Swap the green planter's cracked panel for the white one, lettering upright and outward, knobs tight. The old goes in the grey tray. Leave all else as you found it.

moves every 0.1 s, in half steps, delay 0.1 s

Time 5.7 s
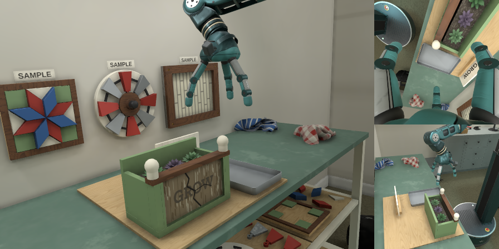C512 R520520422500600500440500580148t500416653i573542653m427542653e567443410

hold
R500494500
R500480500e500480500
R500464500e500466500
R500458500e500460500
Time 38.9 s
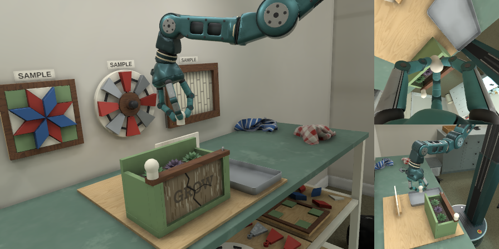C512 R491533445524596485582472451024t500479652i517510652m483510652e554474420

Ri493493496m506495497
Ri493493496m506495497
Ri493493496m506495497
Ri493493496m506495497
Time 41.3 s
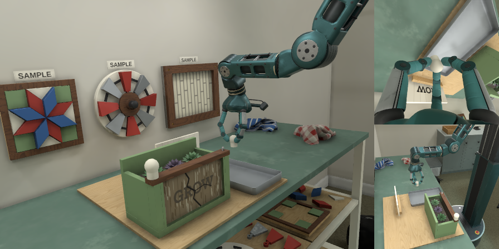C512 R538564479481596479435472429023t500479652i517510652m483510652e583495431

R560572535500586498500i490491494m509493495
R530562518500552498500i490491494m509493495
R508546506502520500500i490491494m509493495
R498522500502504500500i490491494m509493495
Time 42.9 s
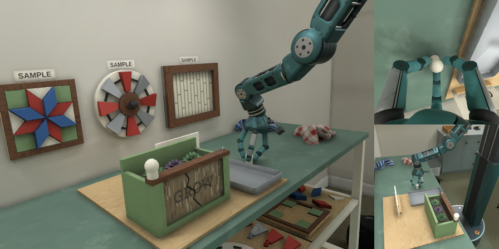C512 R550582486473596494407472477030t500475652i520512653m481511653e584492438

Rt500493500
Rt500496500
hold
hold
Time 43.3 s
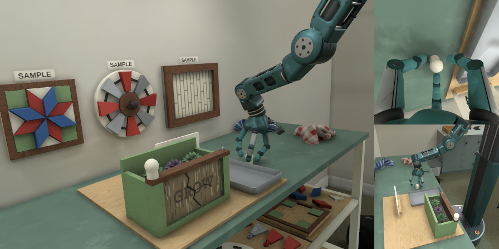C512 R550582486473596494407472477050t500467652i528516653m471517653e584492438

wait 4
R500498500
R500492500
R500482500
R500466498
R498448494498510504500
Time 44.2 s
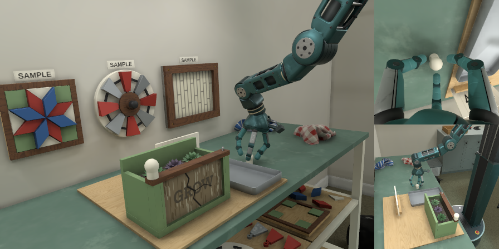C512 R550580487473596494407472477050t500467652i529516653m471517653e585493437

R488432484494536516500
R476426466490562528500
R459432439494576534500
R443442419498580532500
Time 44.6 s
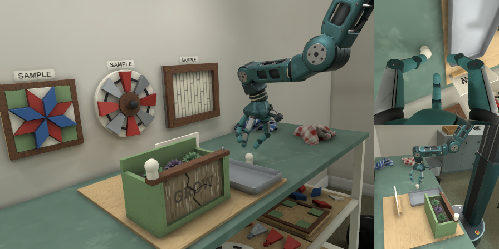C512 R547566483462592499408462502050t500467652i529516653m471517653e591498430

R439452411500576526500
R439456411502570520500
R439460413502566514500
R439462413500562510500
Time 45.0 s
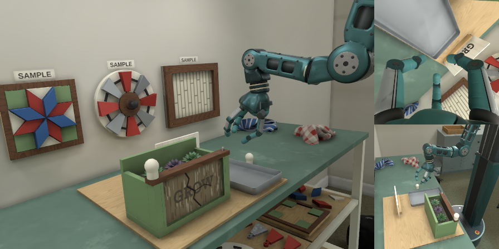C512 R534555466451583526432445548050t500467652i529516653m471517653e598504414

R439464413500560506500
R439464411500560504500
R435462407498560502500
R433464403496562500500
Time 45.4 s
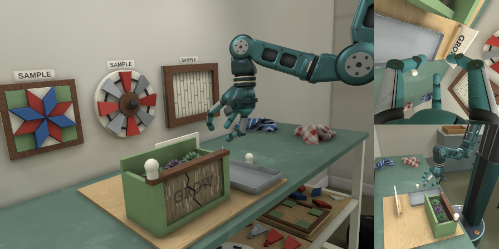C512 R522546448465581547463441572050t500467652i529516653m471517653e594504408

R433466401494564500500
R433466401494564498500
R433468403492564498500
R433472403488566500500
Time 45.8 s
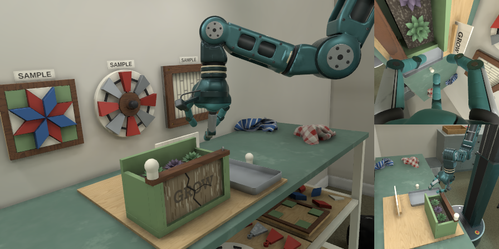C512 R506538424494582556504444583050t500467652i529516653m471517653e571496401

R433476401486568502500
R435478401486568504500
R435482401484572506500
R435488403482576508500
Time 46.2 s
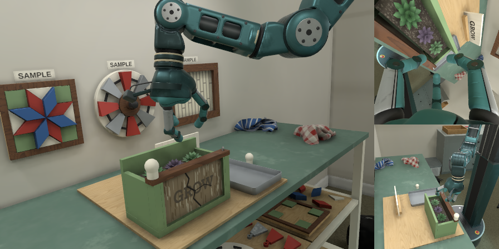C512 R493533405517587547541450577050t500467652i529516653m471517653e556485396

R439494407478580514500
R449506421478578518500
R469522452482564518500
R486528478488544514500
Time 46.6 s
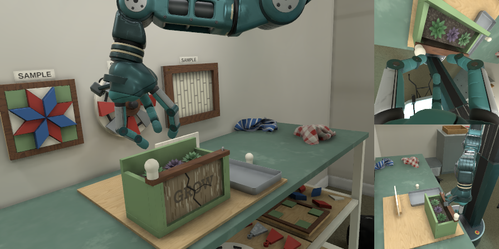C512 R481532384530593520581465546050t500467652i529516653m471517653e544471390

R498522494494522508500
hold
R500502502
hold
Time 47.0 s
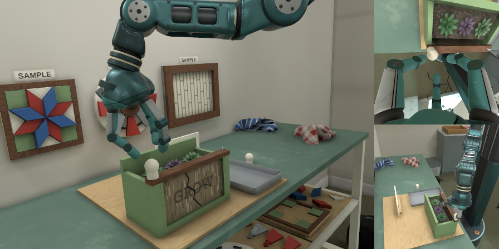C512 R479536380526596508591472530050t500467652i529516653m471517653e545473390

hold
R498522502t500504500i496497500m504498500
R496542504t500505500i495497500m505497500
R496546504t500505500i495497500m505497500
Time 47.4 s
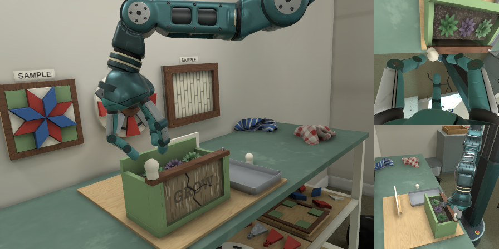C512 R478538380526596509591472530049t500467652i528516653m471517653e544472390

R496540500500500502500t500505500i495497500m505497500
R498526500t500505500i495497500m505497500
Rt500505500i495497500m505497500
R500500500t500505500i494497499m505497499
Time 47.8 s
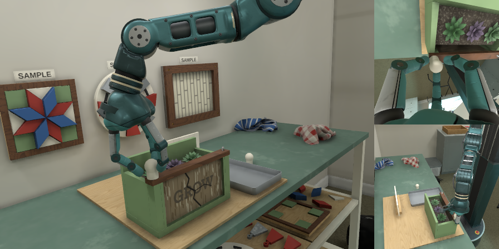C512 R478547381526596509591472530035t500474652i522513653m477513653e542469390

Rt500505500i494497499m505497499
Rt500505500i495497500m501499500
Rt500501499i499499499m502499499
R500500500500490500500t500507497i490494495m511494495
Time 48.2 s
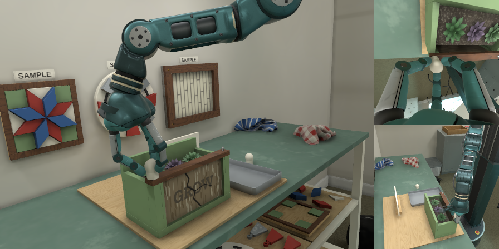C512 R478546381526596509591473530026t500479653i517510653m481511653e542469390

R502500500500474500500t500514493i482490489m520489489
R502500498500442500500
R502500498500408500500
R504498498500392500500t500514493i482490489m519489489
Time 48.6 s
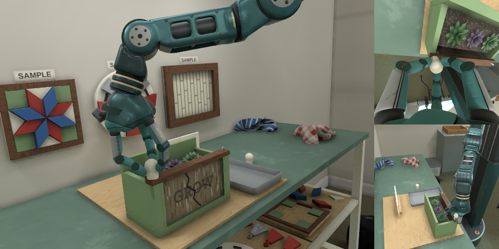C512 R478547381522596517577472557023t500480652i516509652m482510652e542469390

R504498498500388500500t500516492i480488488m521488488
R506498500500390500500t500518491i478487486m523487486
R506498502500390498500i477487486m524486486
R506498502500390498500
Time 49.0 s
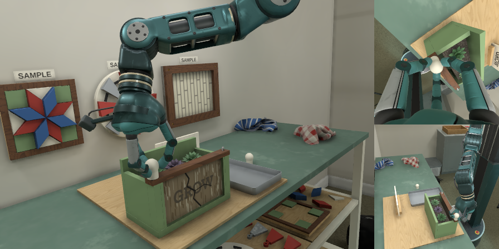C512 R478547380505596527519472594022t500480652i516509652m482510652e542469390

R506498504500390500500
R506498506500388500500
R504498506500388500500
R502498508502390498500
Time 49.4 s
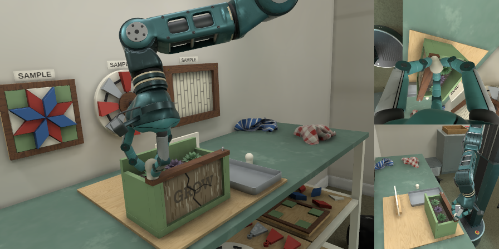C512 R478547380483596522443472577022t500480652i516509652m483510652e541468390

R502498508502390498500
R500498508502390500500
R500498508502390500500
R498498508502390500500
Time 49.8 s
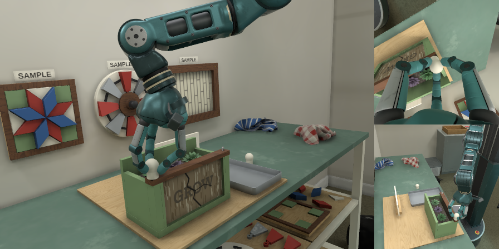C512 R479547380472596502404472509022t500480652i516509652m483510652e540466390

R496498508502390500500
R496500508500390502500
R494500508500390502500
R494498506502390502500
